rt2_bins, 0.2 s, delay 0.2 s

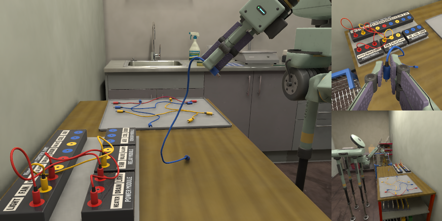R 623 337 301, 62 -29 -73, -43 -90 0, 12. Base. Camera 768 894 357, -9 -96 -27, -100 9 0

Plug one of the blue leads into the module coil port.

0 148 91 114 126 128 140 231 128 128 128
